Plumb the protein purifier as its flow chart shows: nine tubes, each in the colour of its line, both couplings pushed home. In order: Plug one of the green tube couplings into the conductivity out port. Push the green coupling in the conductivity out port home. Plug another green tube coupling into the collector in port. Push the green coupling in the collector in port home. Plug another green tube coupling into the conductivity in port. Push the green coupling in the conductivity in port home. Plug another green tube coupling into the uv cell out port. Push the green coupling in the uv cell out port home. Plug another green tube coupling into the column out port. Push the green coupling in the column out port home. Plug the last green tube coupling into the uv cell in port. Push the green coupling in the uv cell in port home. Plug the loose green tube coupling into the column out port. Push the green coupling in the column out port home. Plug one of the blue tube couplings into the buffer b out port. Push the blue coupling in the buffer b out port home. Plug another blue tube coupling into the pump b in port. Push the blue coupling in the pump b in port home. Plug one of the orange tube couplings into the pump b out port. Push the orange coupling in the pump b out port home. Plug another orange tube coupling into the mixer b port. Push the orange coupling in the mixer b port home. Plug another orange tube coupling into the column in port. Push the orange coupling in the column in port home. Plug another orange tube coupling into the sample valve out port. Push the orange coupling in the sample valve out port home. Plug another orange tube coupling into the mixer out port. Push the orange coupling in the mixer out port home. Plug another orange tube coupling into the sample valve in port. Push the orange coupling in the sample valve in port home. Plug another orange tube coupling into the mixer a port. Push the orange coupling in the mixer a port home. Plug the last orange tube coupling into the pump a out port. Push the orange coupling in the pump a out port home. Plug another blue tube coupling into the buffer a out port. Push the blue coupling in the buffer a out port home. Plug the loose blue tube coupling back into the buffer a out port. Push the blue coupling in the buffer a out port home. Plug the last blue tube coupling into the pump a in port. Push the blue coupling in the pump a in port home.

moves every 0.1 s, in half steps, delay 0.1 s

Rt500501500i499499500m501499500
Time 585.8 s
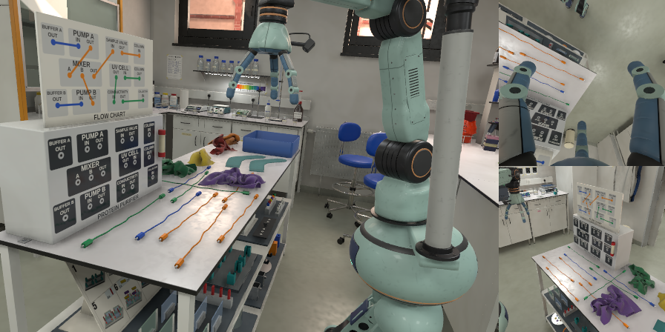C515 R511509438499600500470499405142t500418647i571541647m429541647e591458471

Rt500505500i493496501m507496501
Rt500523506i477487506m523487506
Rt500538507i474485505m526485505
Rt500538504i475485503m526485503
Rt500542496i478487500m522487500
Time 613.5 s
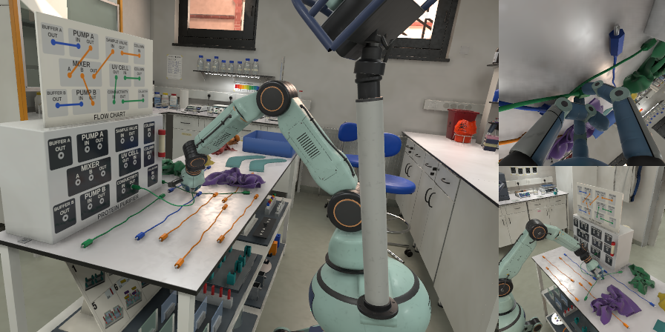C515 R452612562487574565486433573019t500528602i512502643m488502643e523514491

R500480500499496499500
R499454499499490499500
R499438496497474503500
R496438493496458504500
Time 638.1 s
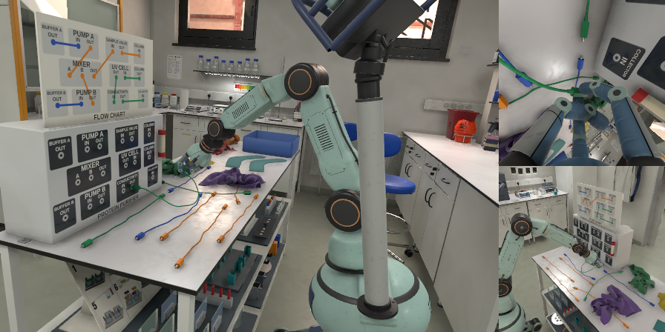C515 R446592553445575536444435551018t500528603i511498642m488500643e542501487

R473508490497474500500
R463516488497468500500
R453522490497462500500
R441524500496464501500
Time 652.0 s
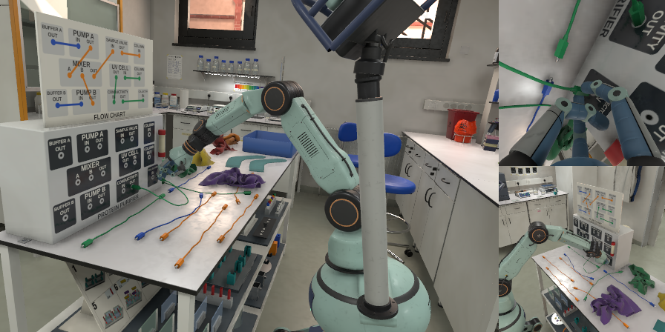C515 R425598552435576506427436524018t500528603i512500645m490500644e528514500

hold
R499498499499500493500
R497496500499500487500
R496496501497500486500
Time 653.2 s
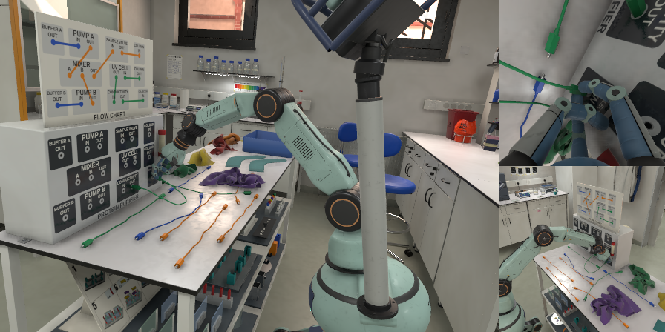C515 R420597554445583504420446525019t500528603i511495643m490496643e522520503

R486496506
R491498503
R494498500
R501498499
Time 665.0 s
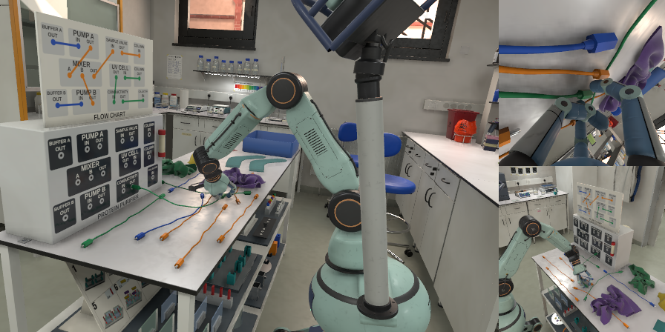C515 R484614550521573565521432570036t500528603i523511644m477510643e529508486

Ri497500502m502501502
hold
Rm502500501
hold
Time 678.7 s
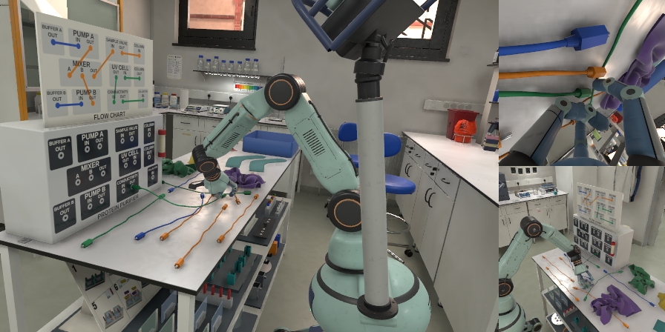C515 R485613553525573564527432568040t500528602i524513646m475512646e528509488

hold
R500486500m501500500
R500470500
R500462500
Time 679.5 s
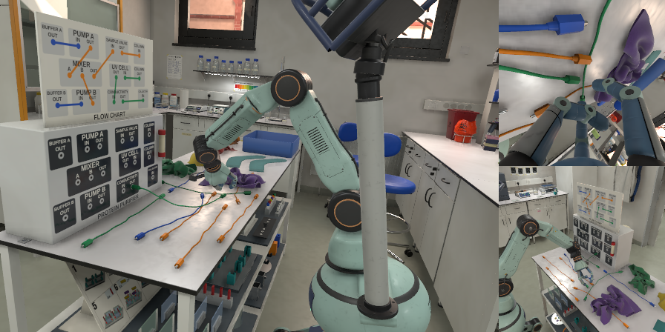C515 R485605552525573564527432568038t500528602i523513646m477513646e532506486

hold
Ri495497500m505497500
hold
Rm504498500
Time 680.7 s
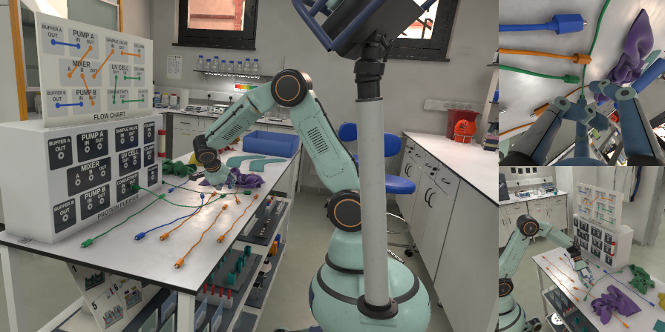C515 R485605553525573564527432568031t500528602i518510646m482510646e532506486

R492520491500506500500
R490530490499508499500
R493534493497508500500
R496532496
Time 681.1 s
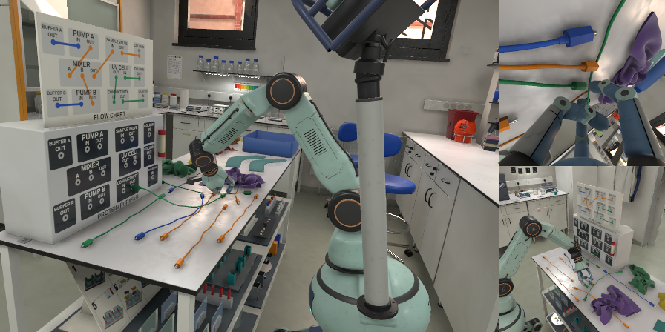C515 R483611551528574562530432567031t500528602i518510646m482510646e527509487

R497522497
R499512499
R500504500
hold
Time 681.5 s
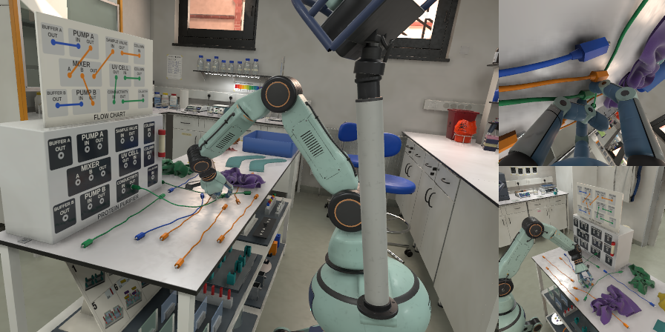C515 R483614550528574561530433567031t500528602i518511646m482511647e526511488

hold
Ri502500501m515491496
Ri488493500m520488489
Ri483490494m520487487
Rm518486485
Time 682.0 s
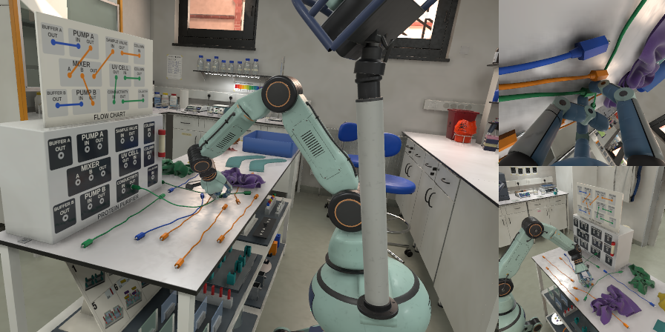C515 R483613550528574561530432567022t500528602i517510648m492505643e526511488

Ri485491492m519489484
R500506500500500500500m520491484
R499506499m519494485
Rm516497489
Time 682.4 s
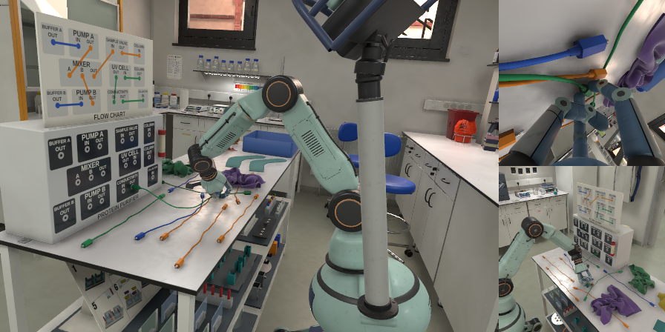C515 R483613551528573562531432567019t500528602i518509648m496497637e526510488

Ri486491493m509502496
Ri495490496m495507507
Ri502491499m490508511
Ri506491500m487509512
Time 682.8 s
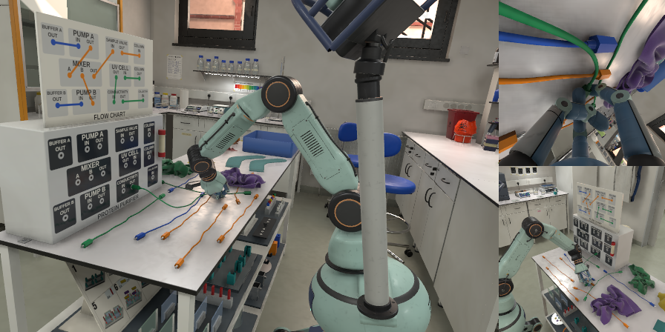C515 R483614550528574562531432567020t500528602i512511647m506491629e526511488

Ri506503499m504498499
Ri509508498m481510514
Ri508510498m479511514
Ri508510497
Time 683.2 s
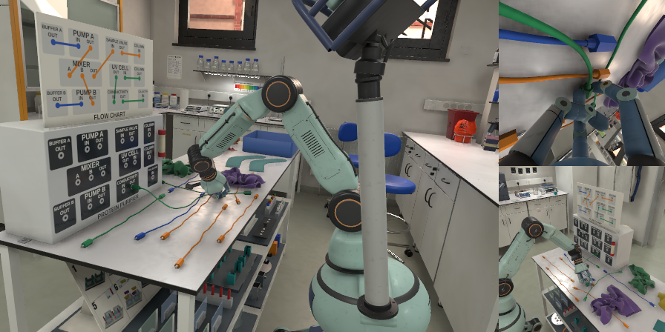C515 R483613550528574562531432567023t500528602i521517646m498499638e526510487

Ri502502500m475508511
Ri498497501m473506508
Rm471503506
Ri497496501m473500502
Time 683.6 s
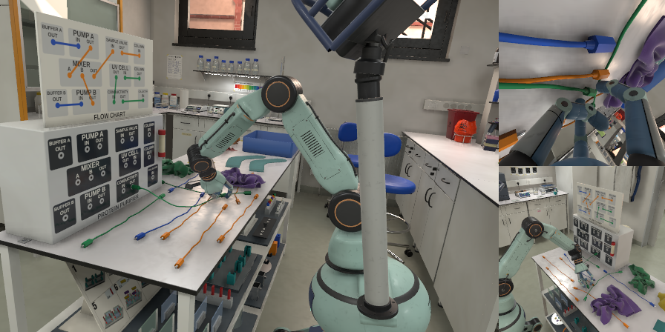C515 R483613550528574562530432567042t500528602i523518646m472510648e526511488

Rm478499498
Rm491497495
Rm499497496
Rm500497497
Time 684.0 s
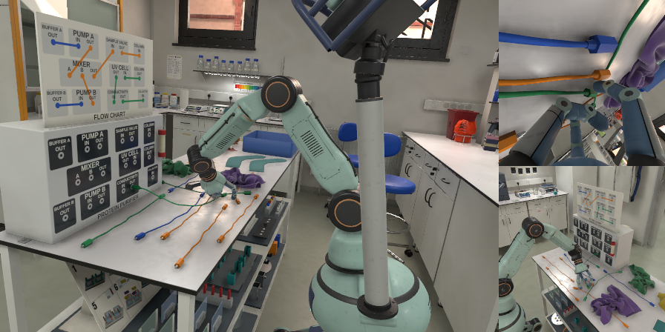C515 R483614550528574561530432567051t500528602i521516647m455509646e526511488

Rm498498498
R500498500m497498497
R500486500m497498497
R500472500
R500460500i501498500
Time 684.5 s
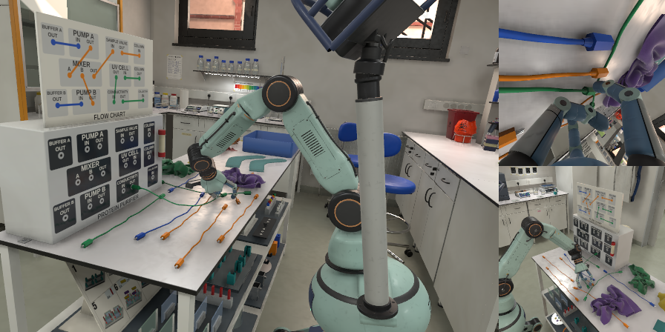C515 R483612550528574562530432567052t500528602i521516647m453506642e526510487

R500460500
R500474500i501498500
Ri501499500
hold
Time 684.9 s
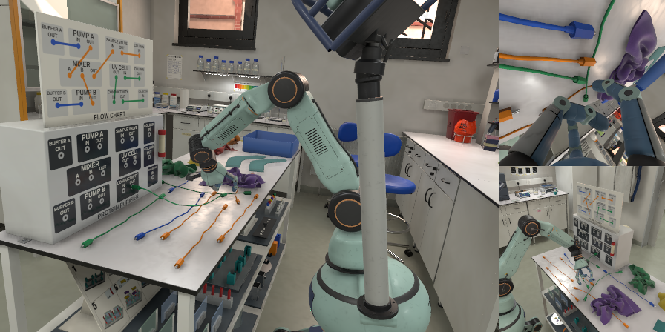C515 R483605550528574561531433567052t500528602i522514647m452506641e530507486

hold
Rm507509504
Rm520508505
Rm519507505
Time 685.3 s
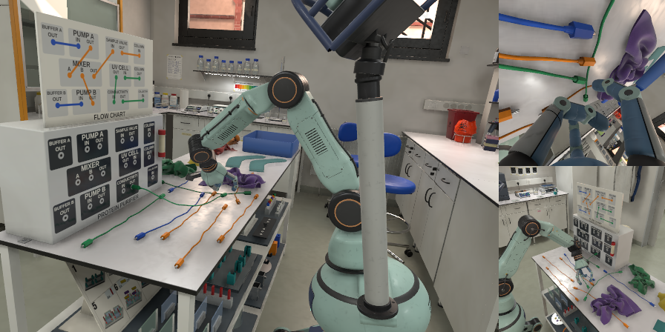C515 R483605550528574561531432567049t500528602i523514647m460513645e530507486

Rm517500502
hold
hold
hold
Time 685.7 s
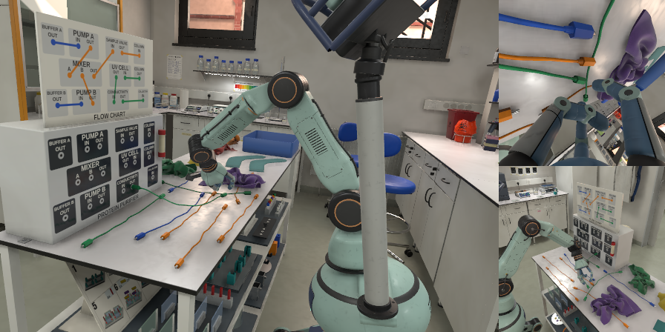C515 R483605550528574561530432567039t500528602i523514647m476513647e530507486

hold
hold
Ri495497500m505497500
hold
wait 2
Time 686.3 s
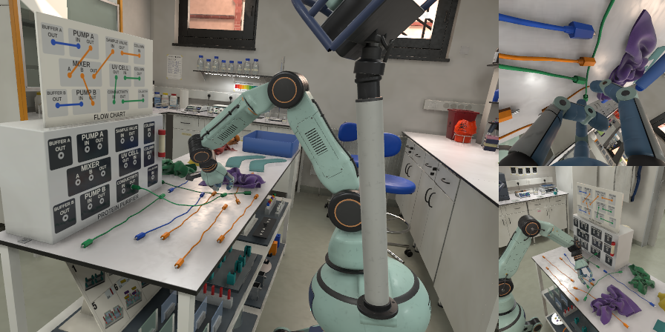C515 R483605550528574562531432567032t500528602i519511647m480511647e530507486

hold
Rm501500500
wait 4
R499508507500508500500
R500518514501516499500
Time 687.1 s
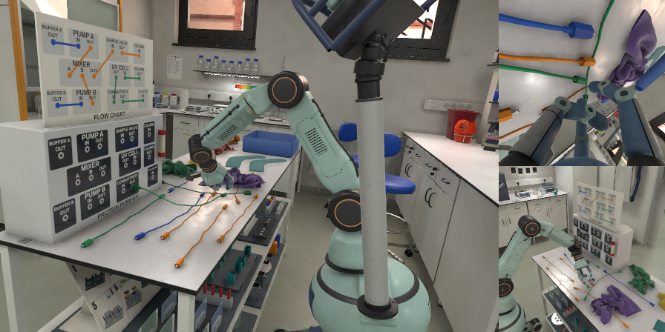C515 R483605551528574561531432567030t500528602i518511647m482510647e530507486

R500530514501518499500
R500534511500516500500
R500530506500510500500
R500522503
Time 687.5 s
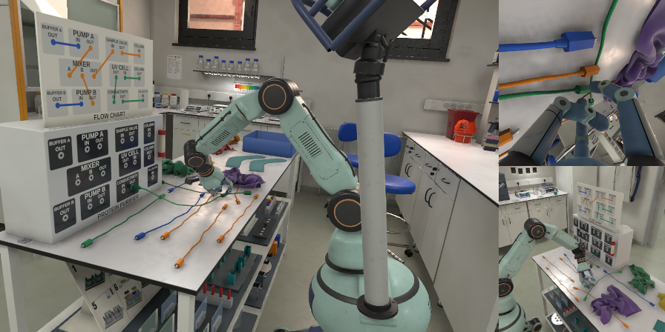C515 R483612553536573557539432562030t500528602i518511647m482510647e524512489

hold
hold
Ri501500500
hold
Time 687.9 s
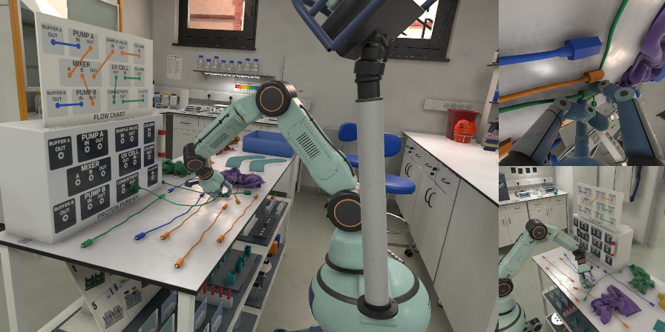C515 R483614553537573557539432562030t500528602i518511647m482510647e522514490

Ri492495500m508496500
Ri481489490m520489490
R500502500i479487487m521488488
Ri480487486m521488486
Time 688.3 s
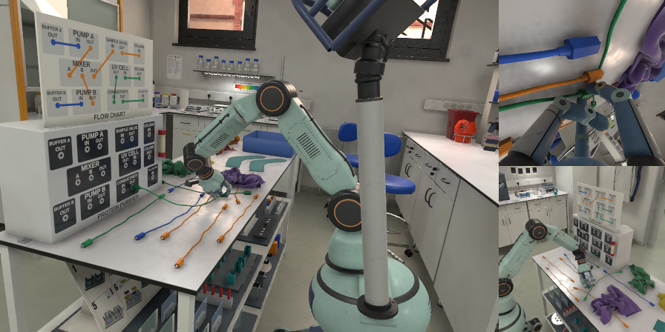C515 R483613553537573558539432562021t500528602i513507646m488506646e523514490

Ri479489485m521490485
Ri478491485m522491485
Rm521492486
Ri478493486m521493487
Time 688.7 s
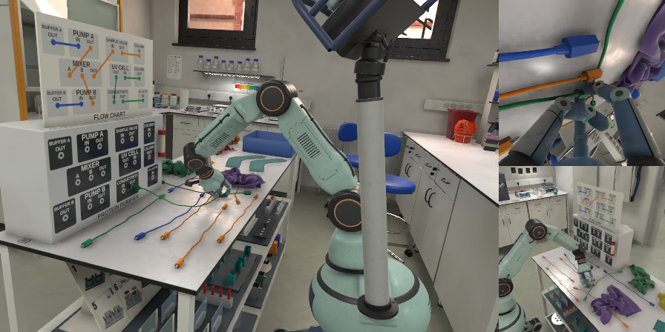C515 R483613554537573558539432562019t500528602i512504644m489503644e523514490

hold
hold
R499480499500498500500
R496454499499490501500
R487438496500474503500
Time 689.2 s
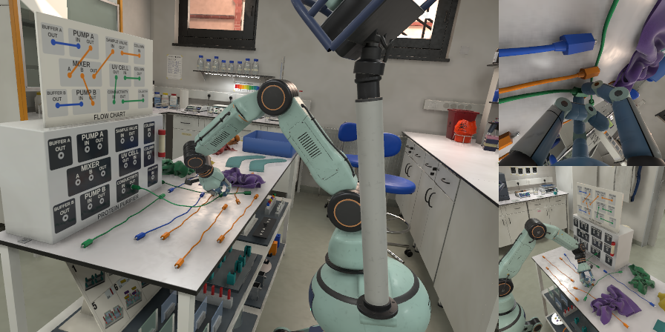C515 R483610553536573558538432562018t500528602i511501643m489499643e523513490

R479438496500460503500
R466452494500452503500
R458468494500450503500
R453480493499450504500
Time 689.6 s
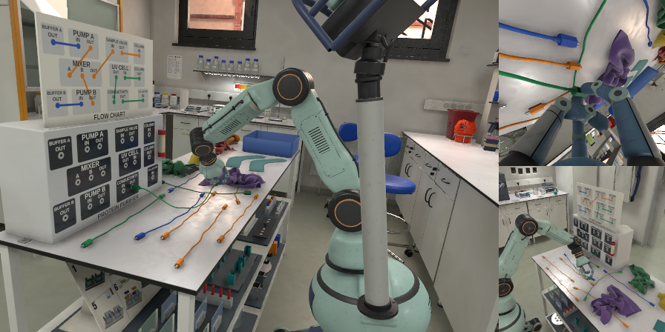C515 R477599553515574566519432571018t500528602i511501643m489498643e533505485

R456488493497450503500
R459492496497450503500
R459494496499450504500
R459494496499450504500
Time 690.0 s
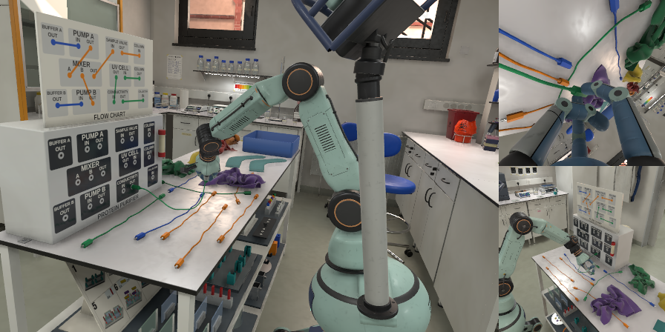C515 R467596551489574566493433574018t500528602i511501643m489498643e539501483

R460494497497450503500
R460498497497450503500
R459498498496452504500
R465498498496458501500
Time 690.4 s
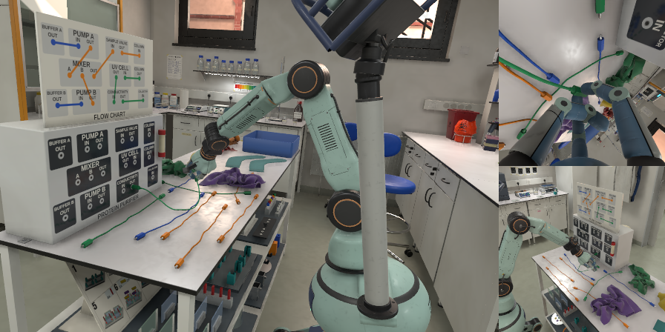C515 R456595550462575554464434566018t500528602i511501643m489498643e543499483

R470498501497464503500
R475500500497472503500
R480500500499478501500
R483500500500480500500
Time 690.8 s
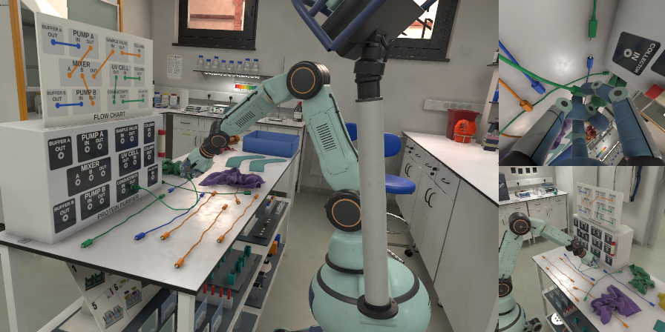C515 R450595550452575544452435559018t500528602i511501643m489498643e543500485

R484500501500484500500
R486502500499484501500
R487502499499484501500
R487502501500486500500
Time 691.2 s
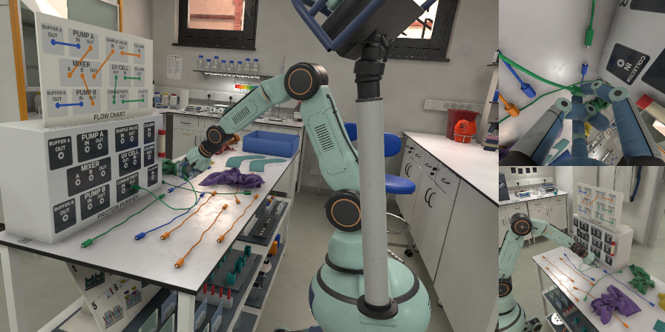C515 R447595550446575538446435553018t500528602i511501643m489498643e542501486

R484502501500484500500
R480502500497482500500
R476504501497478500500
R466506503499470501500
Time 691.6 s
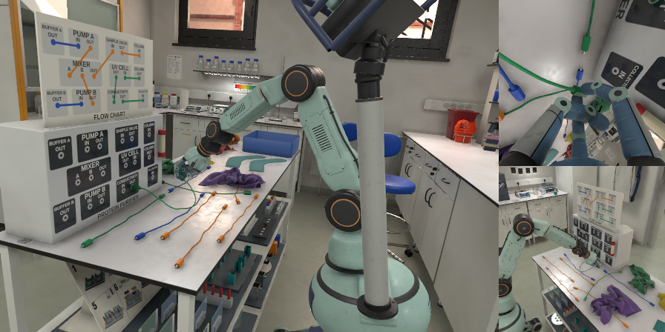C515 R443595550442576530439435546018t500528602i511501643m489498643e540502488

R453506504499464501500
R439510510497466500500
R433512515497472500500
R441510514499484501500
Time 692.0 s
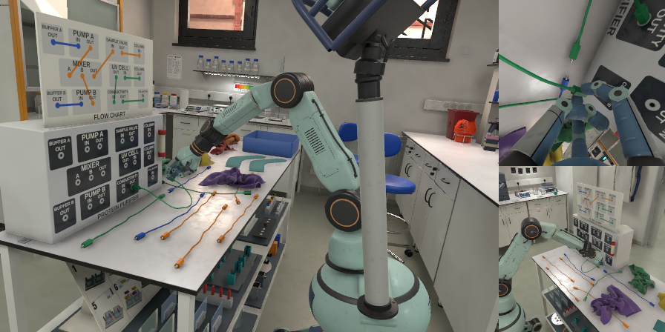C515 R430598551437576513429436530018t500528602i511501643m489498643e531510497

R456506510
R477502506
hold
hold
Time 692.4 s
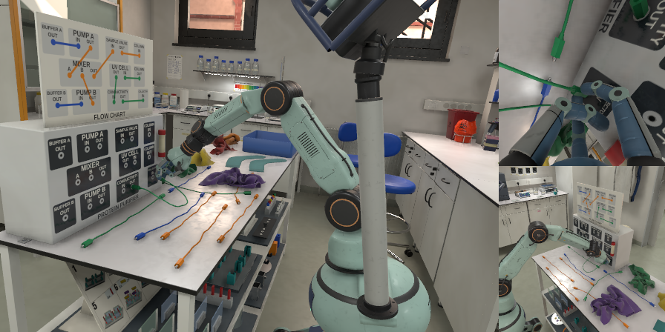C515 R424598553436576511429436528018t500528602i511501643m489498643e527514499

hold
R521496493500504500500
R545492486500510500500
R565490481503524500500
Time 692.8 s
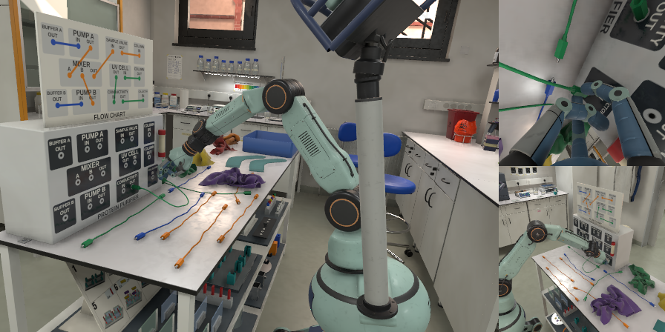C515 R427598552436576512430436530018t500528602i511501643m489498643e528512498

R574496478504536499500
R561498479503536500500
R541500485501528499500
R528502492501522499500
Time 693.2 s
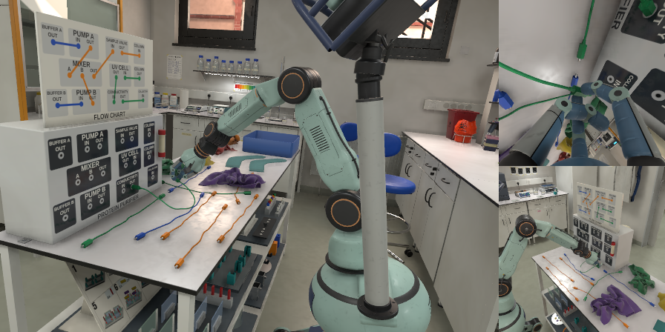C515 R441597548440575528439435544018t500528602i511501643m489498643e538504490

R521502496501516499500
R518500496501514499500
R516500496500514500500
R514500494500512500500
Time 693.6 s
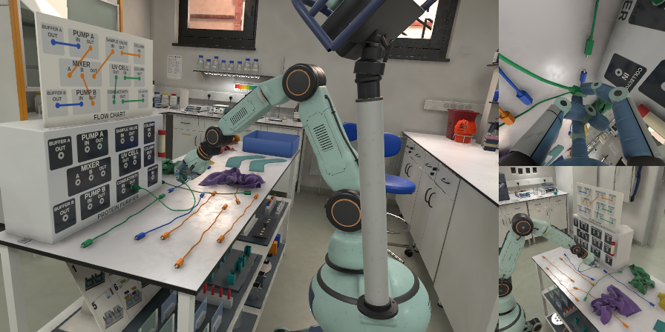C515 R445597547445575536444435551018t500528602i511501643m489497643e540501487

R513500496501512499500
R516500496501514499500
R518500496500516500500
R521500496501520499500
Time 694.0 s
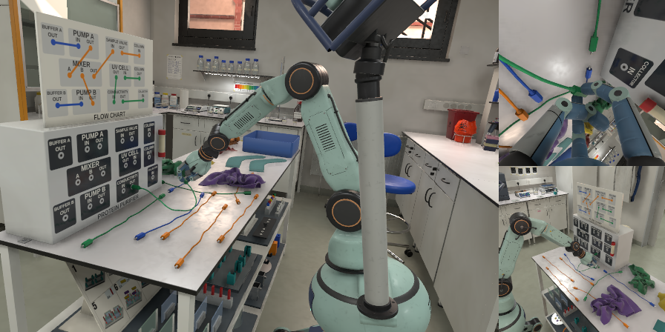C515 R449597546449575542449434556018t500528602i511501643m489497643e542500485

R524502493501524499500
R535502490501534499500
R547502490503544497500
R557502492504552496500
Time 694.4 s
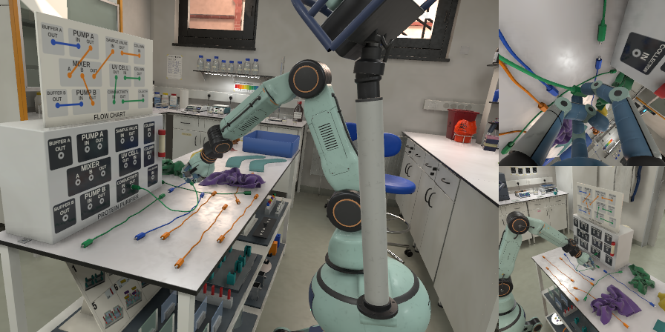C515 R456597545459575552461434565018t500528602i511501643m489497643e544499482

R561504493506558497500
R564506496503562497500
R564508502501562496500
R566512513503562494500
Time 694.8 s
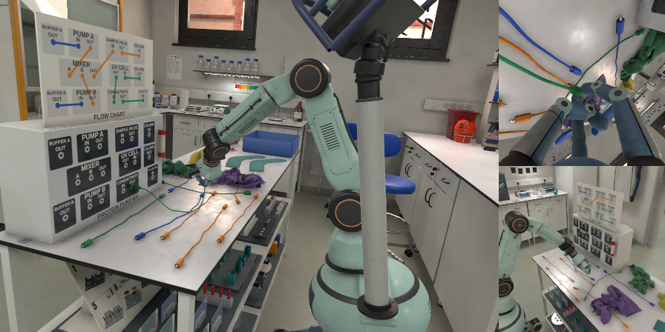C515 R470598544486574566490433573017t500528602i511501643m489497643e543499480

R566520524503562494500
R555538536501558496500
R538558538500550494500
R521562527500534497500
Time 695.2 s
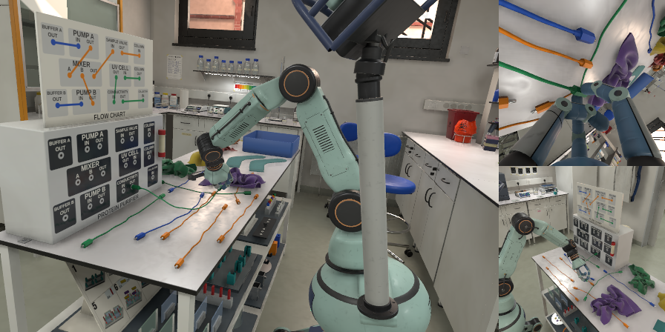C515 R484606551519573565522432570018t500528602i511501643m489497643e533505485

R507552513500516497500
R503528503
R503512500500500500500
hold
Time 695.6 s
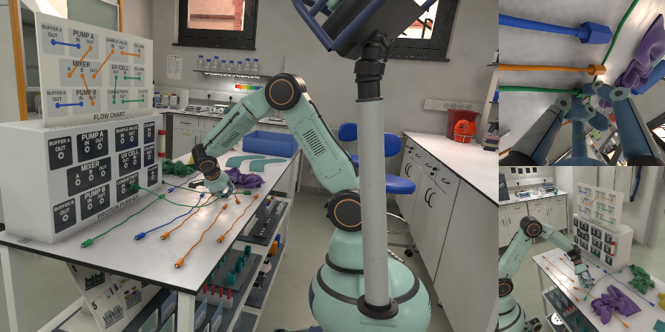C515 R485612553525573564526431568018t500528602i511502643m489498643e528509488

hold
R500508500i496500496m502502497
Ri510506498m490506498
hold
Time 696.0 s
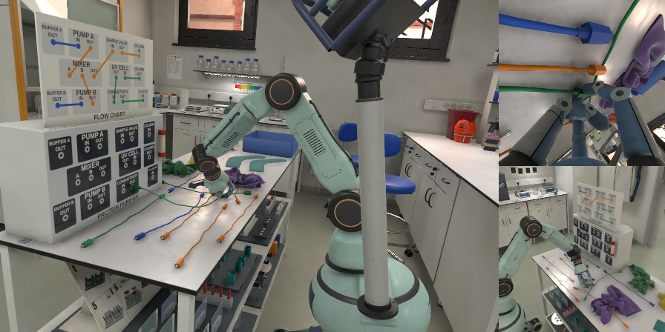C515 R485613553524573564526432568020t500528602i513505642m487501641e528509488

Ri511504497m489504497
Ri512507501m488508502
Ri506505504m494508505
Ri500504505m499507506
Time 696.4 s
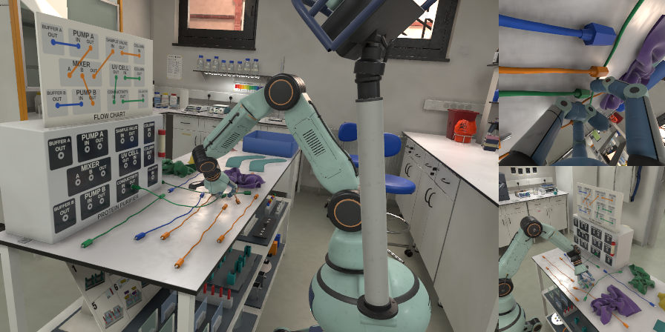C515 R485613553524573564526432568040t500528602i526512642m474509642e528509488

Ri497501504m503504504
hold
hold
Ri499500501
hold
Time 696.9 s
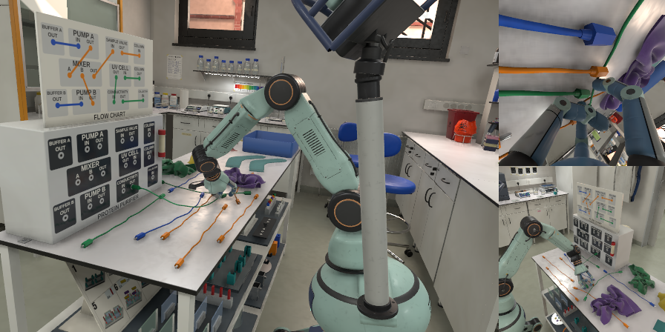C515 R485613553524573564526432568039t500528602i524513646m477513646e528509488

R500498500
R500486500
R500472500
R500462500
R500462500
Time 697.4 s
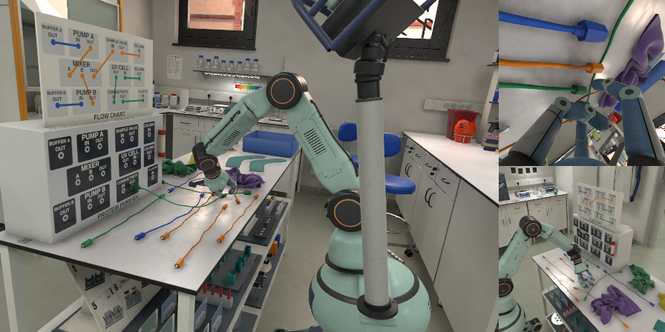C515 R485610553524573564526432568038t500528602i523513647m477513646e530508487

R500476500
hold
hold
hold
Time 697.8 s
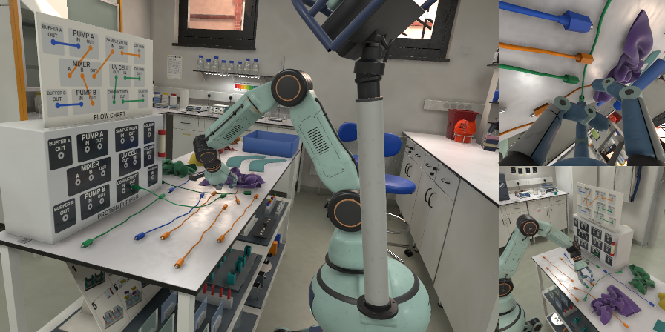C515 R485605553524573564526432568038t500528602i523513647m477513646e532506486

R496510496500508500500
R490520493500516500500
R489530491500520500500
R492534491500518500500
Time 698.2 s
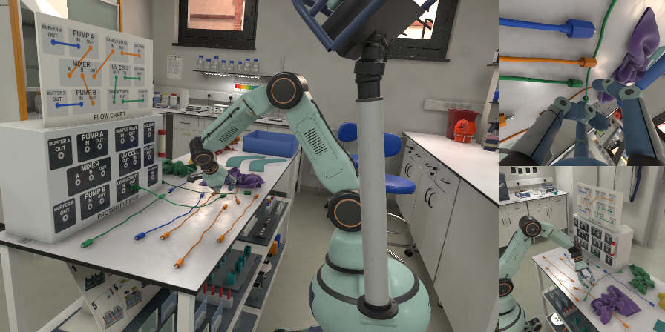C515 R484609551530573561533432565038t500528602i523513647m477513646e527509487

R494532494500510500500
R497524497
hold
hold
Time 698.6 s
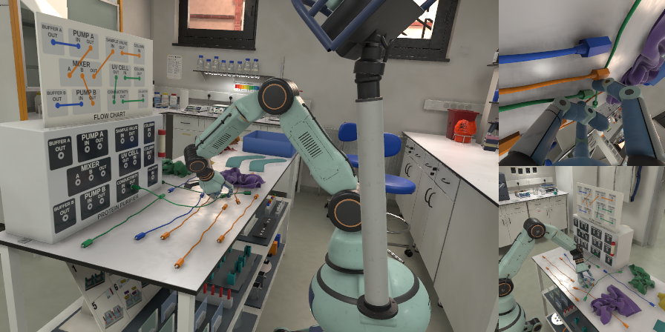C515 R483614550533573560536432564038t500528602i523513647m477513646e524512488

R500500500
hold
Ri492496500m509495501
Ri483490495m518490495
Ri481489493m519490493
